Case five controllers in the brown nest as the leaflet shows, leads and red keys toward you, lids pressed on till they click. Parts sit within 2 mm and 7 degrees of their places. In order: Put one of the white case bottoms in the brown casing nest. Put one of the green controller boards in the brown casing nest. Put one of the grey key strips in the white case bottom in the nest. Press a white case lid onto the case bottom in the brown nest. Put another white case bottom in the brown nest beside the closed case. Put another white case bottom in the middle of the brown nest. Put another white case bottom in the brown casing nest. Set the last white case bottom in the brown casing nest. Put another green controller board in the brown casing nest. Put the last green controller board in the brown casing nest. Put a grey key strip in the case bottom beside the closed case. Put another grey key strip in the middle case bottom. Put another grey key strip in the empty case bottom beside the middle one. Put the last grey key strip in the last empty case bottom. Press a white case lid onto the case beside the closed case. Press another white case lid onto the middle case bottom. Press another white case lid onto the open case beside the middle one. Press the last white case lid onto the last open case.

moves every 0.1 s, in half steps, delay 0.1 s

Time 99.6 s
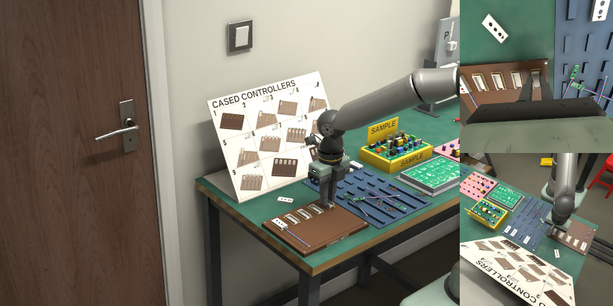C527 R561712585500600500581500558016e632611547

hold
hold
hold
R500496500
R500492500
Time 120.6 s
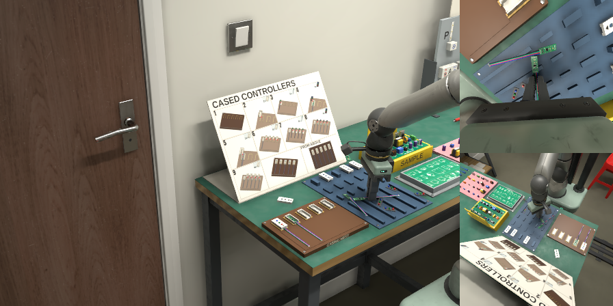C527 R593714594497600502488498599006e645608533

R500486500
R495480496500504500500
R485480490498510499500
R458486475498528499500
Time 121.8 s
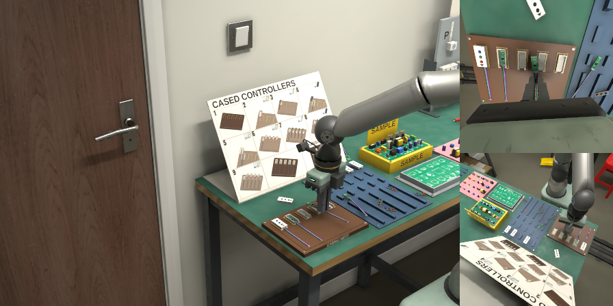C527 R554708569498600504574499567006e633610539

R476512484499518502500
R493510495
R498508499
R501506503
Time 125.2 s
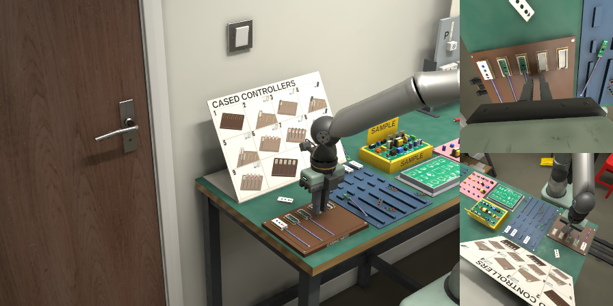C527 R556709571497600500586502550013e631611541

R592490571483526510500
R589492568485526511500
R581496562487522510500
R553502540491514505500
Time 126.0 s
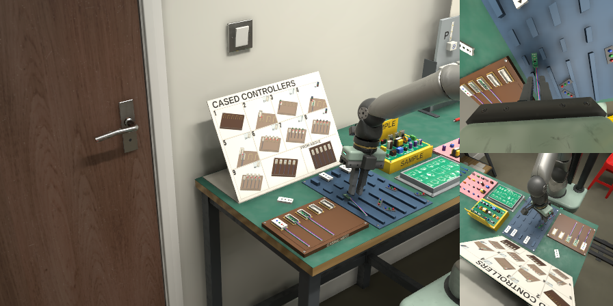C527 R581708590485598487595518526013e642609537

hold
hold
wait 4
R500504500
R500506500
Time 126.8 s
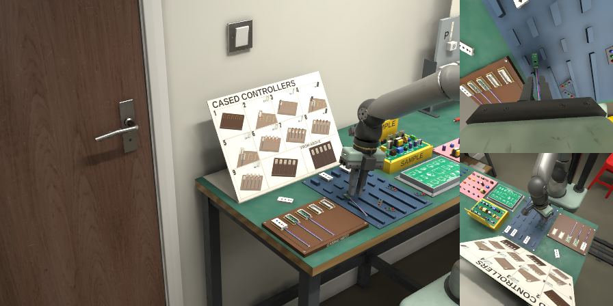C527 R581709590485598487595518527013e642609538

R498512499
R498516499
R496518499
R496518499
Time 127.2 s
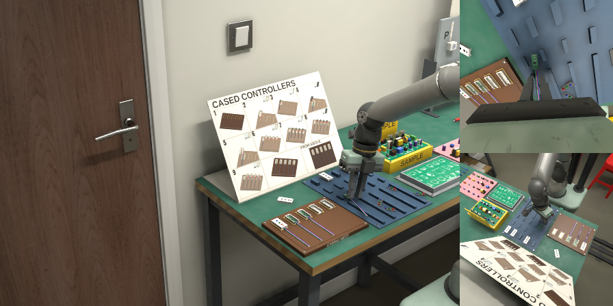C527 R581711590485598487595518527013e641609539

R498514499
R498508499
hold
hold
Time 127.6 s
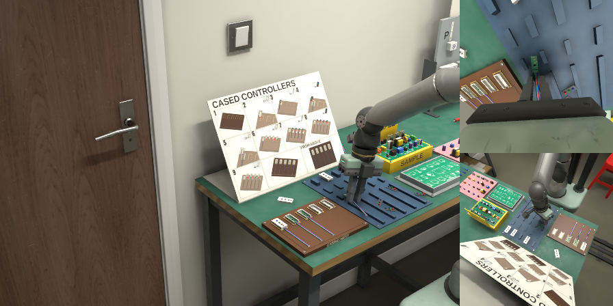C527 R580714590485598487595518527013e640609540

R500502500499500502488
hold
hold
hold
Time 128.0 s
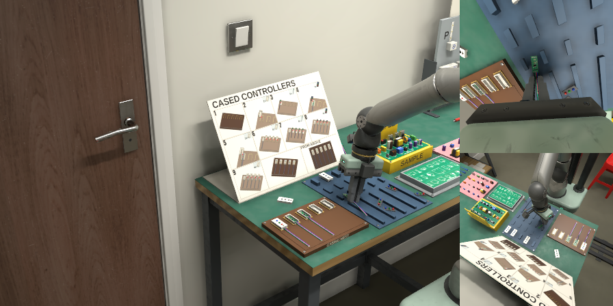C527 R580714590484598487595519527006e640609540

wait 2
R500496500
R498488499
R493480495503498499500
R483478484504492495500
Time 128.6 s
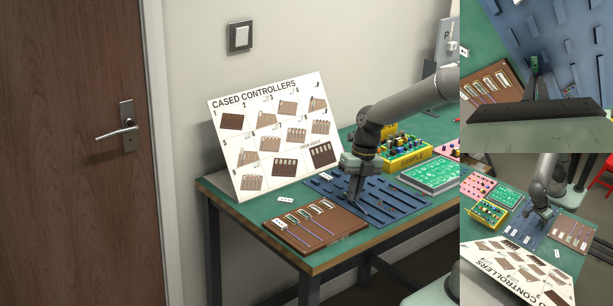C527 R580712590485598487595518527006e641609540

R455482463510480491500
R429488441517470490500
R416494430520466488500
R420498436519468490500
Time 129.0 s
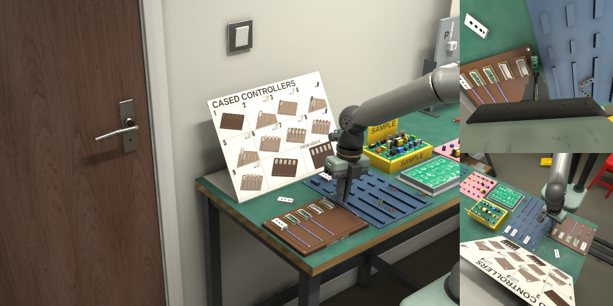C527 R570709582492599493591510541006e639609538

R444504456513478494500
R471508476507488499500
R490510492
R499508497
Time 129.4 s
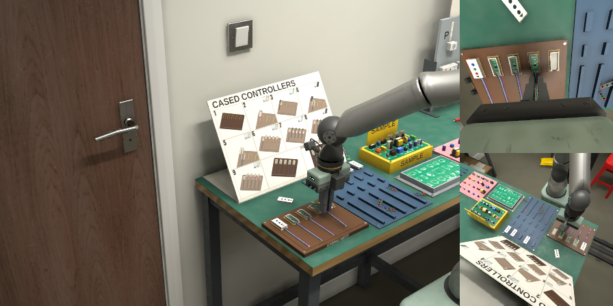C527 R557710572497600503582500557006e634610539

R500504500500500500500
hold
hold
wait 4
R500500500501500496500
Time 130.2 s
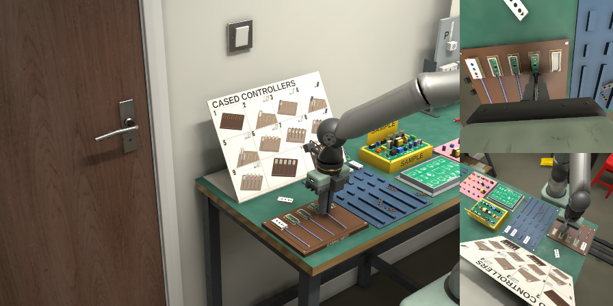C527 R557711572497600503582500557006e633610540

R499500502502500494500
R499502502502500494500
R503504499
R501508498
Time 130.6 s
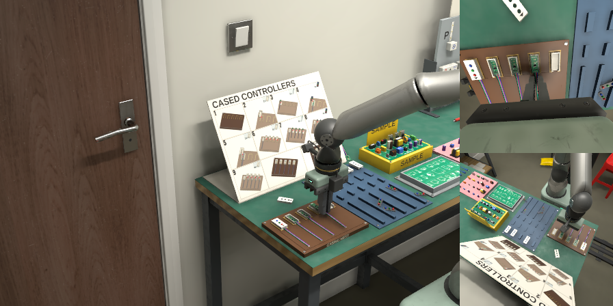C527 R557711572501600504582497557006e632610541

R500510500
R500510500
R500508500
hold
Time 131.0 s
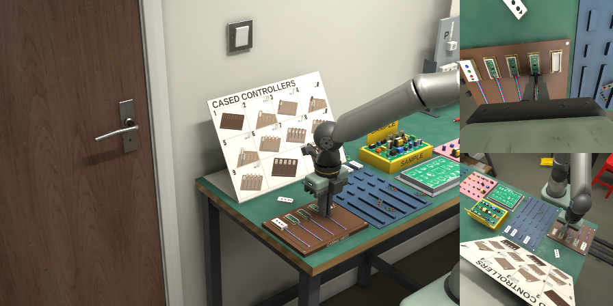C527 R558713572501600505582497557006e631611541

hold
hold
R500500500500500500510
hold
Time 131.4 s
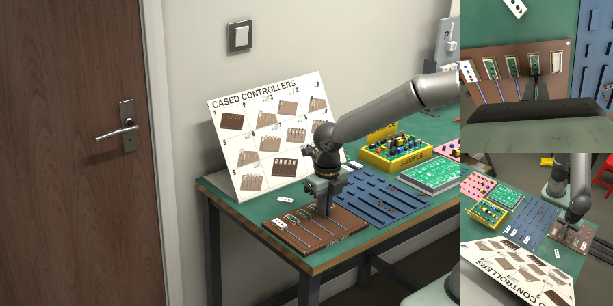C527 R557713572501600505582497557006e631611541

R500500500
hold
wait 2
R500488500
R501476503
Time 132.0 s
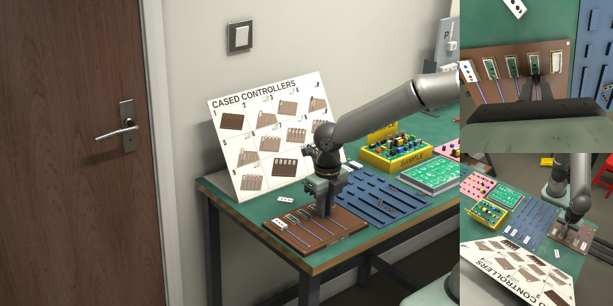C527 R558713572501600504582497557016e631611541

R506466511500502500500
R514460525498506499500
R528464550498512499500
R541474576498516499497
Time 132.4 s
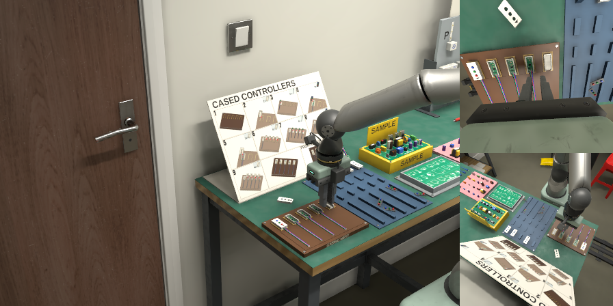C527 R559706574501600504583497555016e634610539

R550474595499520502500
R556474602500522500500
R555474604498522499500
R555476606498522499500
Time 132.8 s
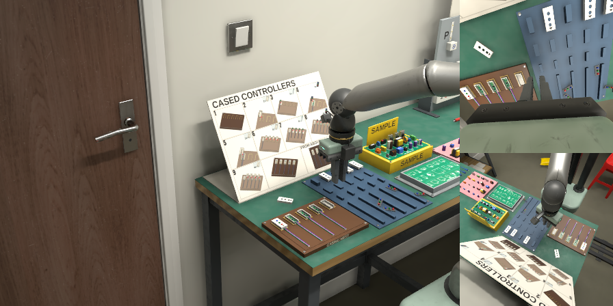C527 R571699597501600502591498541013e637610541

R557474605500522500500
R557474605499522502500
R557474605499522502500e500512548
R555476604500522500500
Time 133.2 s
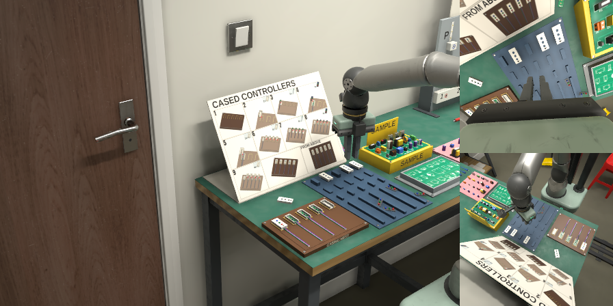C527 R584693620501600501597499525013e636611549

R554474608500522500500
R550476612499520502500
R536480631499518502500
R520486646500514500500
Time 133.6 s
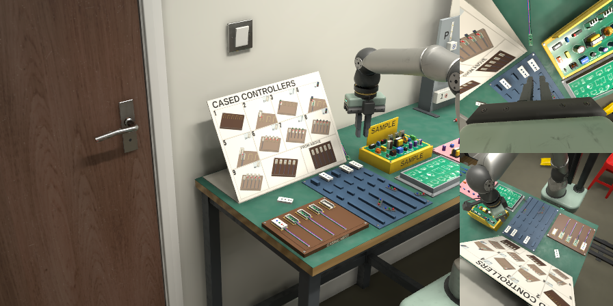C527 R595688645500600500600500509013e635615562

R501496643
R488502629
R482516605
R480530578502502501500
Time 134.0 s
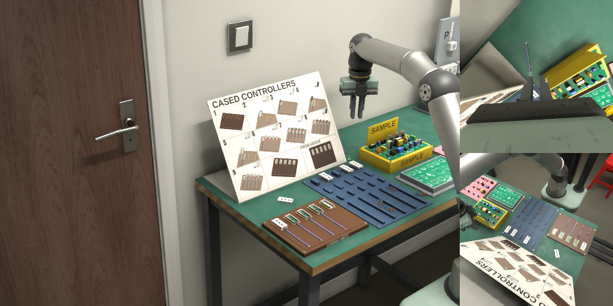C527 R595687675500600499600500504013e628632589

R482546540
R484558509
R485560494
R486562492
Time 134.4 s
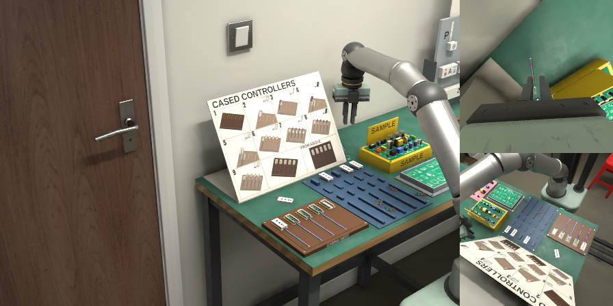C527 R592698682500600500600500503013e624643599

R486558492502498501500
R488552493
R491536494
R496520499
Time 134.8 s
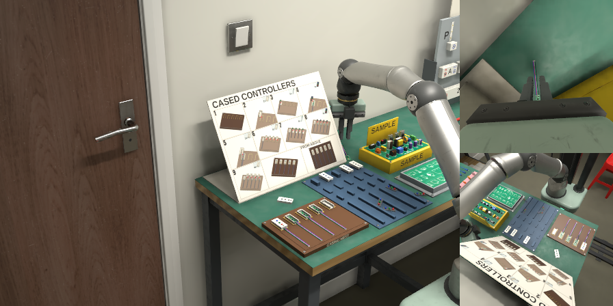C527 R589710681500600500600500504013e624642597

hold
hold
hold
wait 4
R500504500
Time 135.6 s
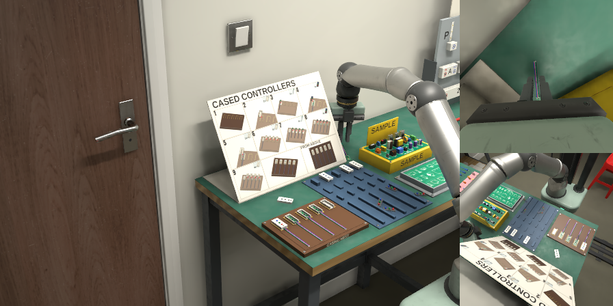C527 R589711681499600501600501504013e623642597

R500506500
R499512502
R497516501
R498520499
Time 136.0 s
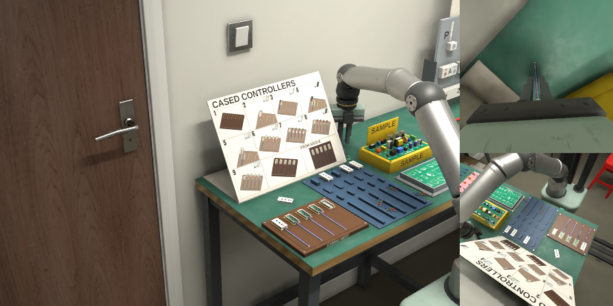C527 R589713681499600500600501504013e623643598

R500518500
R502514501
R500508500
hold
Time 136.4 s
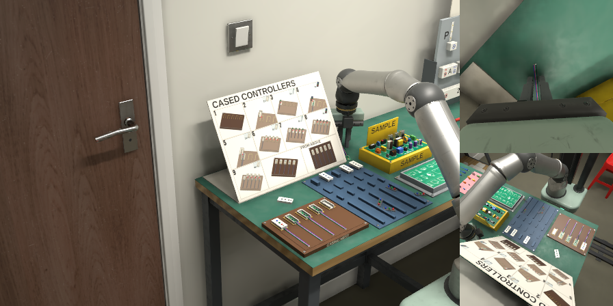C527 R589717681499600500600501504013e623643598

hold
R500502500500502500487
hold
R498502499500500500500
hold
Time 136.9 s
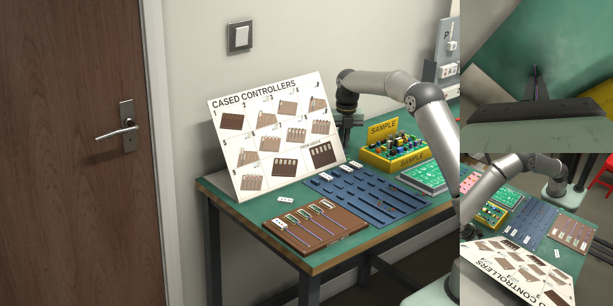C527 R589717681500600501600500503005e623643598

hold
hold
R500492500
R500482500
R503464503
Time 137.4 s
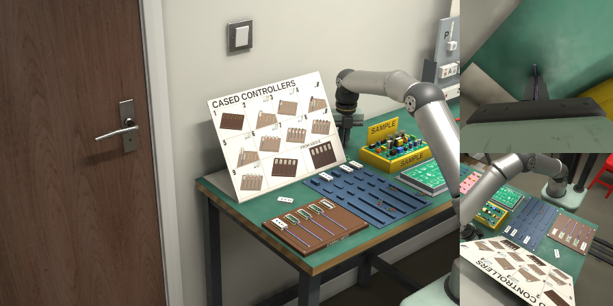C527 R589716681500600500600500504005e623643598

R505450504
R507436505
R507428505
R509424506
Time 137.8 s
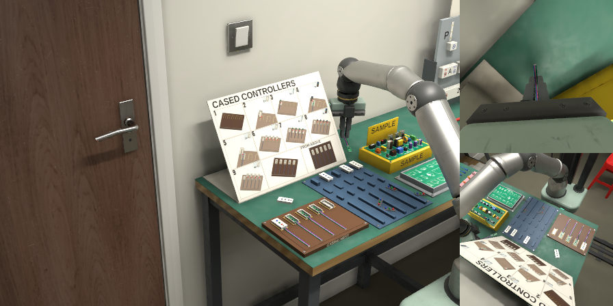C527 R589708682500600501600500503005e624642597

R509424506
R508430501498496499500
R508442490498490499500
R509462461500474500500
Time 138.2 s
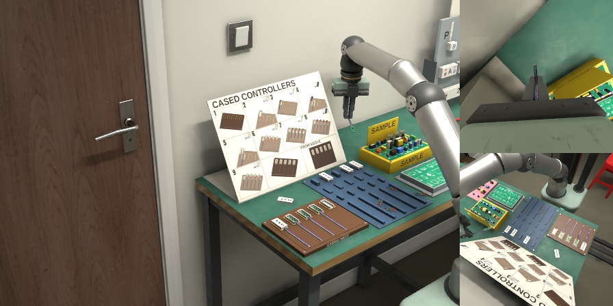C527 R591691683500600501600500504005e624644599

R511480429500458500500
R512490406500446500500
R510498399500438500500
R509498392500428500500
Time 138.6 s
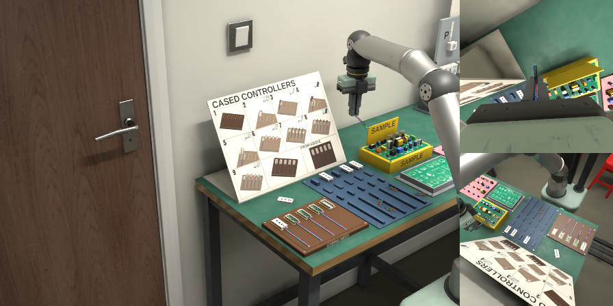C527 R593684669500600500594500534005e629629585

R501504389498420499500
R491510393498414499500
R483516403499408497500
R477520407499404497500
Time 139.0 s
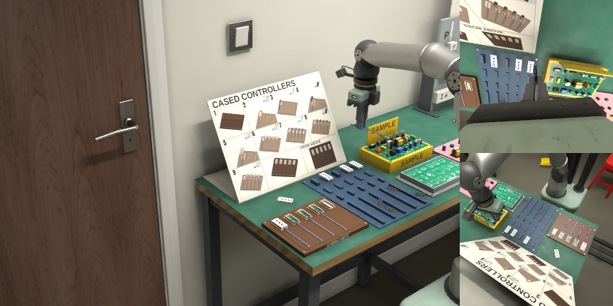C527 R594685645499600500558500581005e637616565

R472522407498402499500
R472522407498400499500
R475520406500400500500
R475520406500400500500
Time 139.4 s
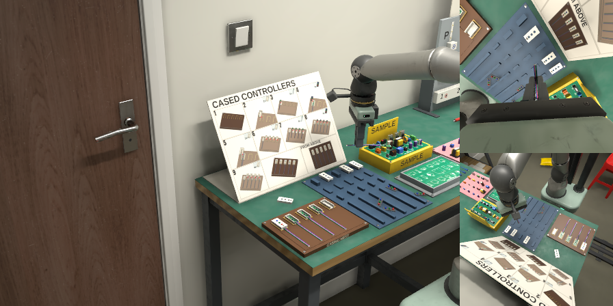C527 R588689624501600500486500599005e639612552

R472522407498400499500
R472522407498400499500
R473520405500400500500
R473522405500400500500
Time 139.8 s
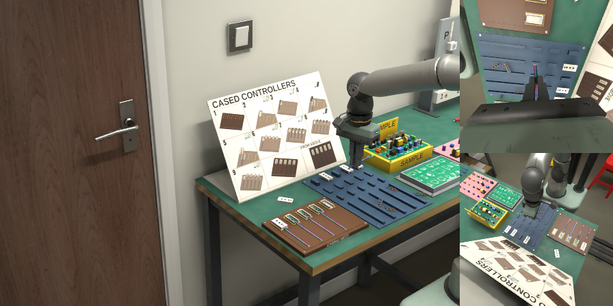C527 R582694603501600500421500561005e642609540

R474522408500402500500
R474520408500402500500
R475522412498404499500
R478524425498418499500
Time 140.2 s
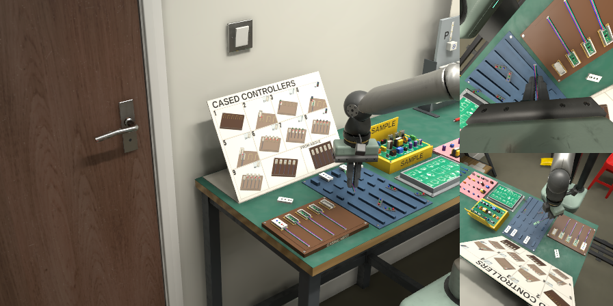C527 R577699582500600502401500490005e644608530

R484524442499438502500
R490530466499462502500
R495534485500484500500
R498530495500496500500
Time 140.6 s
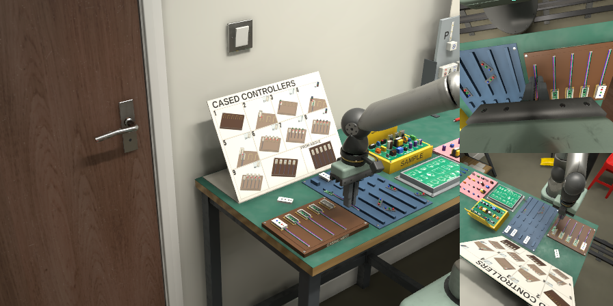C527 R573705569500600501417500444005e644608527

R499520497
R499510502
hold
hold
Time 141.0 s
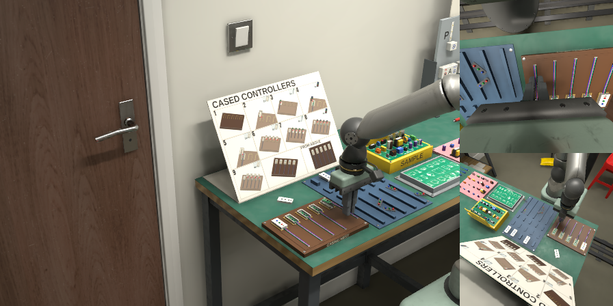C527 R573710568500600501418500442005e643608530

hold
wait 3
R501498498
R503498499498498499500
hold
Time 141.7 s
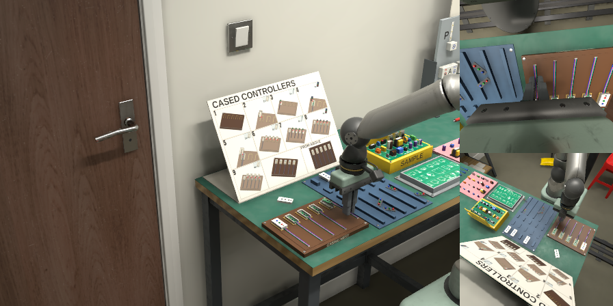C527 R573710568500600501418500442005e643608529

hold
R500504500
R500508500
R500512500
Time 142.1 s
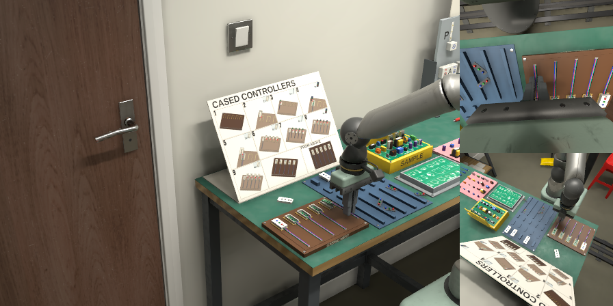C527 R573710568500600501419500442005e643608530

R500512500
R500512500
R498510499
R500508500
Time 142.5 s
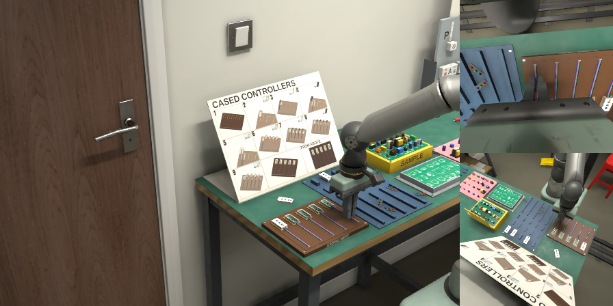C527 R573713568500600501419500442005e642609531

R500504500
hold
hold
R500500500500500500511
hold
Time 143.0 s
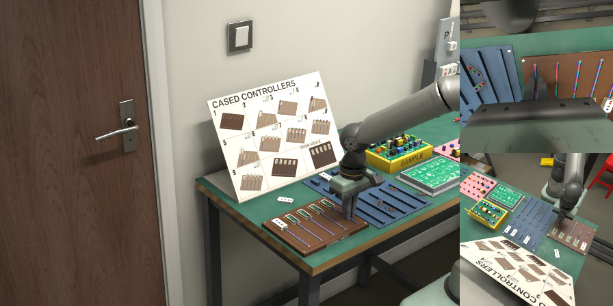C527 R573714568500600501419500442005e642609532

hold
hold
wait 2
R500494500
R502488501
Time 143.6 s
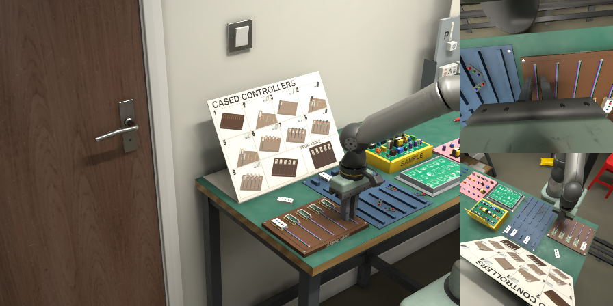C527 R573713568500600501419500442016e642609532

R505482504502506501500
R511480511504516501496
R534482529509540499500
R556486548514568497500e514500460
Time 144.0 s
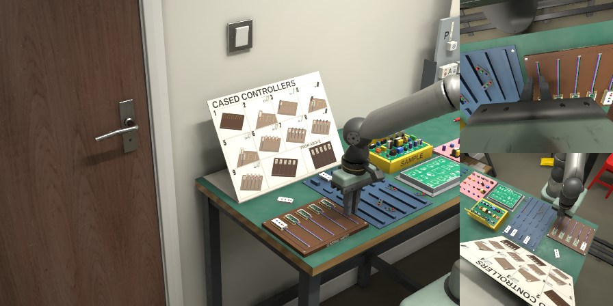C527 R575710570500600503413501450012e644608529

R569488560519584497500
R574490564520590493500
R573492561517588490500
R565496554513578488500
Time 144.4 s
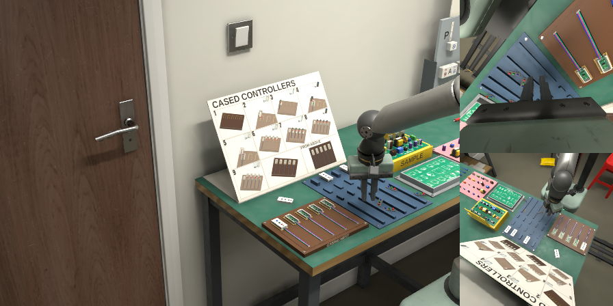C527 R588707582507599513400506504012e646609522

R542502536508552490500
R519508516504524495500
R507510505
R502508501501502498500
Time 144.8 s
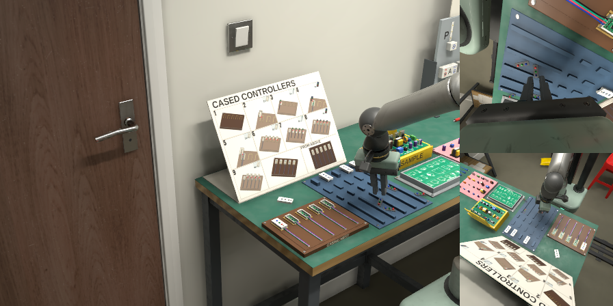C527 R598708590519597514411511545012e645608525

R500504500
hold
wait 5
R500504500
R500506500501498503500
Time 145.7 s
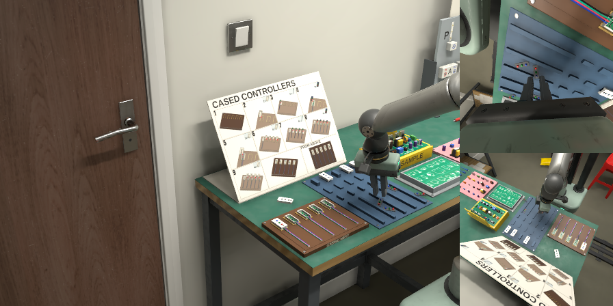C527 R598709590520597514411511545012e644608526

R501512498
R503516499
R503518499
R501516498
